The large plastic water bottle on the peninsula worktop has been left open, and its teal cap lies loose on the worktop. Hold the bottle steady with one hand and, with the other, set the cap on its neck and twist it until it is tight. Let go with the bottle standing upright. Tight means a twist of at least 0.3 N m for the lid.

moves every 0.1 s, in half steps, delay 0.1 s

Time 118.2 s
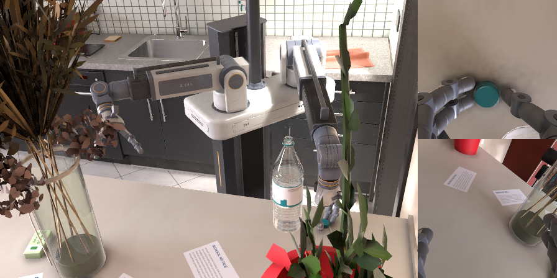C532 R412677530532550419421467449126t500425646i512574647m488574647e417647586 L569725485500600501430500429028t500524645i512479646m488478646e572662510

Lt500501500i500504500m500499500
Li500504500m500499500
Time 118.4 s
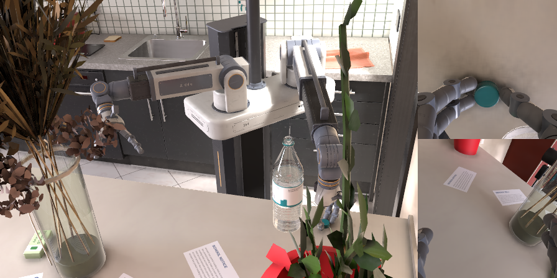C532 R412677530532550419421467449126t500425646i512574647m488574647e417647586 L569725485500600501430500429026t500523645i512481646m488478647e572662510

Li500504500
Li500504500
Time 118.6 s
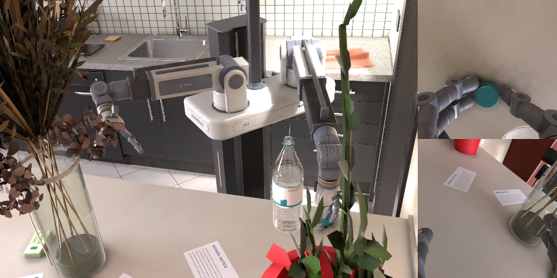C532 R412677530532550419421467449126t500425646i512574647m488574647e417647586 L569725485500600501430500429027t500524645i512483646m488478647e572662510

Li500505500
Li500499500
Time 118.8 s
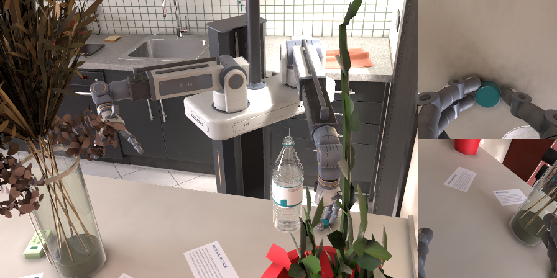C532 R412677530532550419421467449126t500425646i512574647m488574647e417647586 L569725485500600501430500429027t500525645i512485647m488478647e572662510

Lt500496499i500502499m500503499
Lt500494499i500503499m500505499
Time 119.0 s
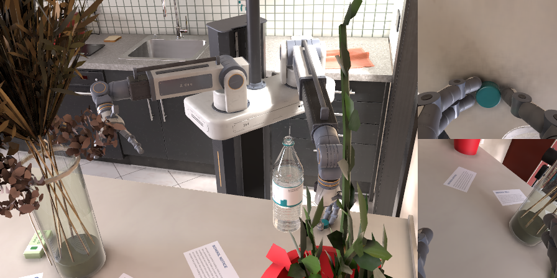C532 R412677530532550419421467449126t500425646i512574647m488574647e417647586 L569725485500600501430500429026t500525645i512484647m488478646e572662510

Li500504499
Lt500495499i500505498m500504499
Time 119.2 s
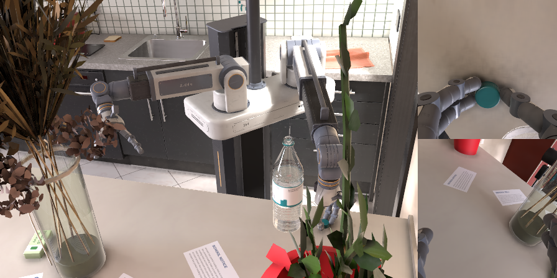C532 R412677530532550419421467449126t500425646i512574647m488574647e417647586 L569725485500600501430500429024t500523645i512485646m488479646e572662510

Lt500494498i500506498m500505499
Lt500492497m500506498
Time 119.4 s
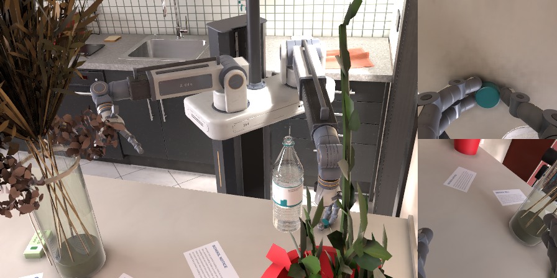C532 R412677530532550419421467449126t500425646i512574647m488574647e417647586 L569725485500600501430500429023t500523645i512485646m488480646e572662510

Li500506498
Lt500491498i500507498m500507498
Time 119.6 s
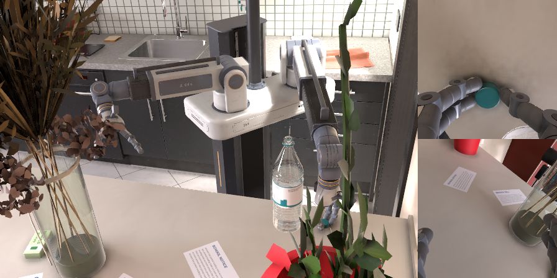C532 R412677530532550419421467449126t500425646i512574647m488574647e417647586 L569725485500600501430500429022t500522645i512486646m488480646e572662510

R504498500t500504500i500496500m500496500 L500494502m500508498
R512498492500498500500t500504501i500497501m500497501 L500482502
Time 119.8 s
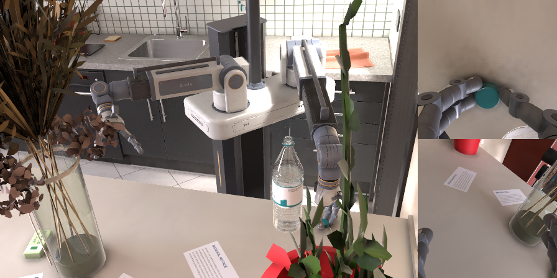C532 R412677530532550419421467449126t500426646i512573647m488573647e417647586 L569725485500600501430500429022t500522645i512486646m488480646e572661510

R525500479500494498500t500514504i500490503m500490503 L500464502t500491497
R548504458502488494500t500502500i500499500m500499500 L502432500500498500500
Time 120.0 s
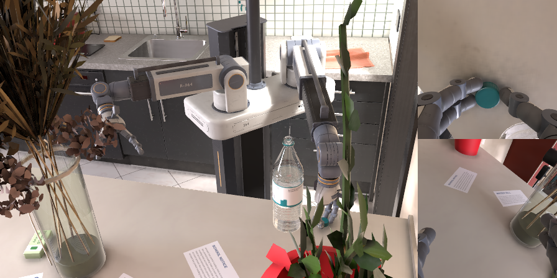C532 R414677528534549420422467447121t500431647i512569648m488569648e418647584 L569721485500600501430500429022t500522645i512486646m488480646e572659510

R568508439504482492500t500510502i500492502m500492502 L500402500500496500500t500490497
R579508435504480492500t500495497i500502498m500502498 L498390502500496500500i500507497m500509497
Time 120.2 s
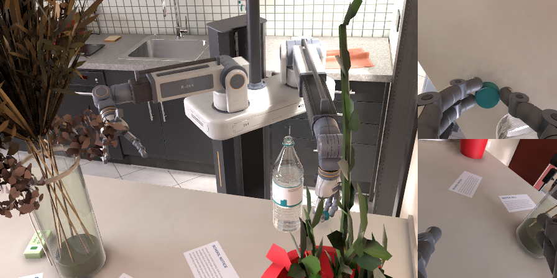C532 R422678521541549423425470441115t500435648i512566648m488566648e421648577 L569711485500600500431500428022t500522645i512486646m488480646e571650510

R584508439504482494500t500503500i500498500m500498500 L496390504500496500500t500489496i500508497
R588508442504482494500t500494498i500504498m500504498 L496390504500494500500t500488496m500510497
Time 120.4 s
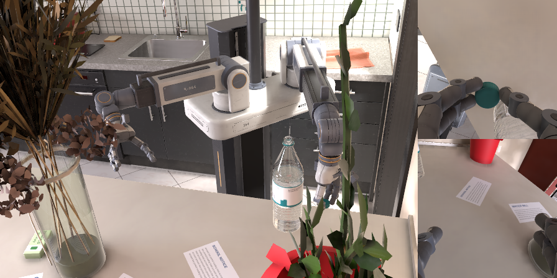C532 R431680514547549427428473436115t500434647i512566648m488566648e425649570 L568699485500600500432500427022t500522645i512486646m488480646e571640510

R590508446504480492500 L494390504500492500500
R592508450506480492500 L492390504500492500500
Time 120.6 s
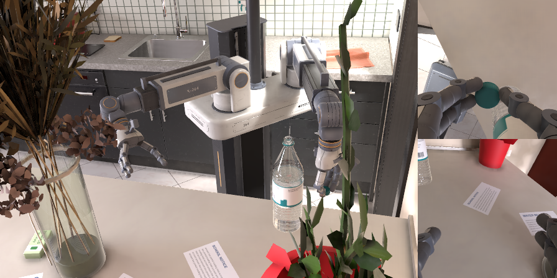C532 R441681508554549432433477430119t500432646i512568647m488568647e430650563 L568687485500600500434500425021t500522645i512486646m488480646e570629510

R594508456506480494500 L490392506500492500500
R596508460506480494500 L486392507500490500500
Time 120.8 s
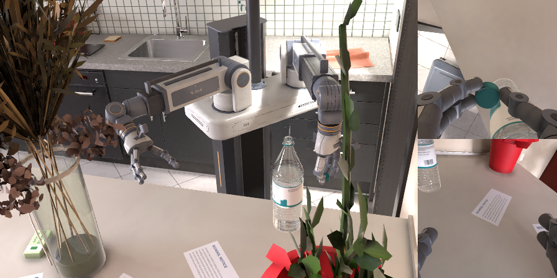C532 R451682503560549437438480424121t500430646i512569647m488569647e435651557 L566675486500600500437500423021t500522645i512486646m488480646e569619510

R597508464506480494500 L480392509500490500500
R599508470506480494500 L474394511498488502500
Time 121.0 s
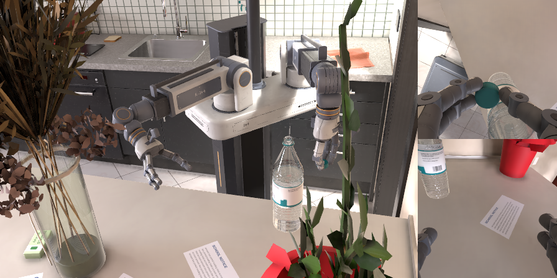C532 R462683499566549443443483419121t500430646i512569647m488569647e441652550 L564664486500600500440500420021t500522645i512486646m488480646e567609511

R601506476506482494500 L469398513498486502500
R601506482506482494500 L455406520498486500500
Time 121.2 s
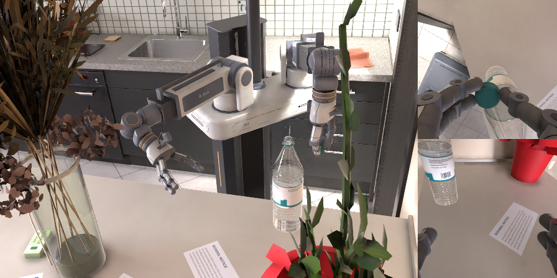C532 R473684496571549449449487415122t500430646i512569647m488569647e447653546 L561653488500600499444499417021t500522645i512486646m488480646e565600512

R604508486506480494500 L441418524498486500500
R604508490508480496500 L439446524498488500500
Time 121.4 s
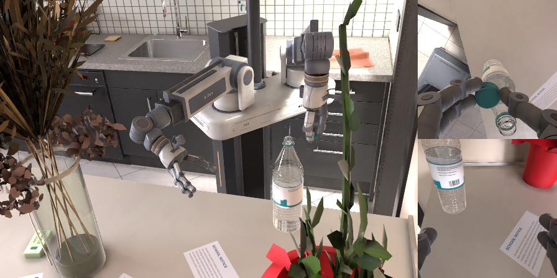C532 R485686494575549456455490411122t500430646i512569647m488569647e454654541 L554644490500600498449498414021t500522645i512486646m488480646e559592514

R604508494508480496500 L443474522500492500500
R604508500508480496500 L459494518
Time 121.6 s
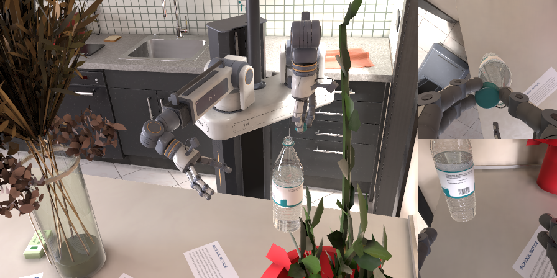C532 R496687493579549463462493408122t500430646i512569647m488569647e461655537 L548641492500600498452498413021t500522645i512486646m488480646e553589516

R600508506508480496500 L476500511502498500500
R586506509506482498500 L490500506502500502500
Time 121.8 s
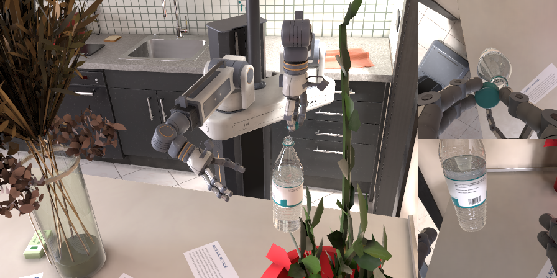C532 R508688494582549471469497405122t500430646i512569647m488569647e469656534 L545641493500600498452499412021t500522645i512486646m488480646e551590517

R568504509504486498500
R544500508504492498500
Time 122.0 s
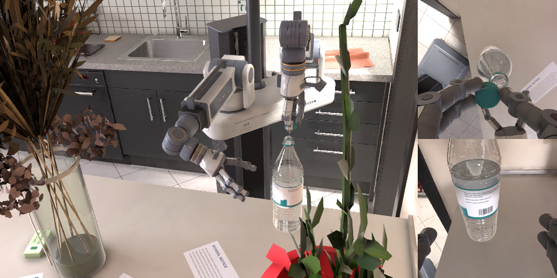C532 R515689495584549477474499403122t500430646i512569647m488569647e474656532 L544641494500600499452499412021t500522645i512486646m488480646e550590517

R526498505502496498500
R512498504
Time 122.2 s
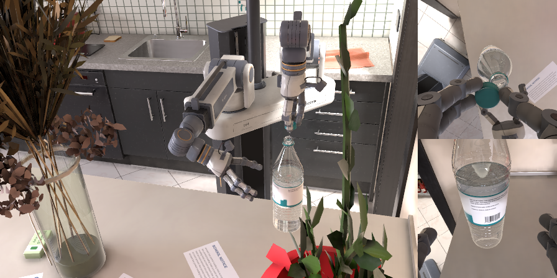C532 R519689495585548479476500403122t500430646i512569647m488569647e476656532 L544641494499600499452499412021t500522645i512486646m488480646e551590517

hold
hold
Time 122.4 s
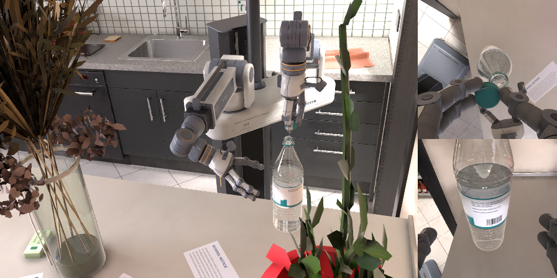C532 R519689495585548479476500403122t500430646i512569647m488569647e476657532 L544641494499600499452499412021t500522645i512486646m488480646e551590517

L500498502
hold
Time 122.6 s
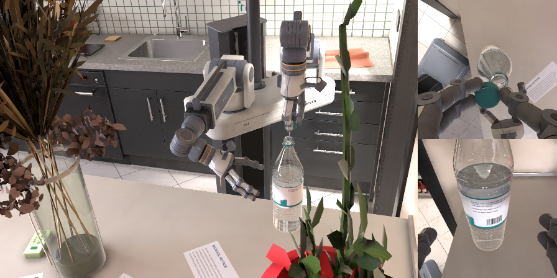C532 R519689495585548479476500403122t500430646i512569647m488569647e476657532 L544641494499600499452499412021t500522645i512486646m488480646e551590517

R502496504
R502494504 L500498502
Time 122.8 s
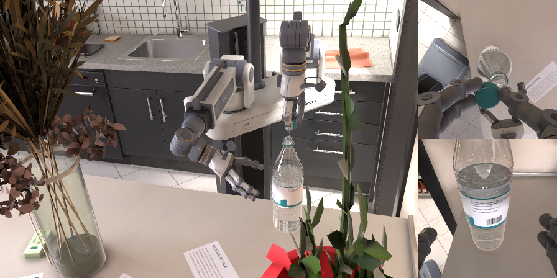C532 R519689496585548479476500403122t500430646i512569647m488569647e476657532 L544641494499600499452499412021t500522645i512486646m488480646e551590517

hold
hold
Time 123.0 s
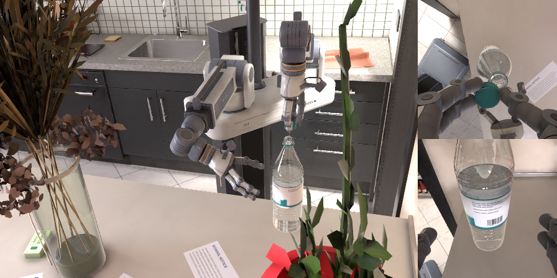C532 R519689496585548479476500403122t500430646i512569647m488569647e476656532 L544641493499600499452499412021t500522645i512486646m488480646e550590517

hold
R512498500t500505500i500495500m500495500 L496498504t500484493i500511496m500514495
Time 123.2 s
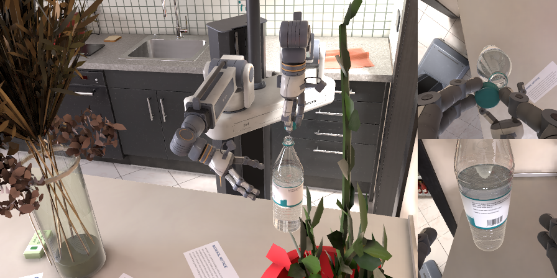C532 R519689496585548479476500403122t500430646i512569647m488569647e476656532 L544641493499600499452499412021t500522645i512486646m488480646e550590517

R526498497 L494498506500502498500t500482493i500512496m500515495
R540498492500498500500t500504500i500496500m500496500 L496498506t500482493m500516495
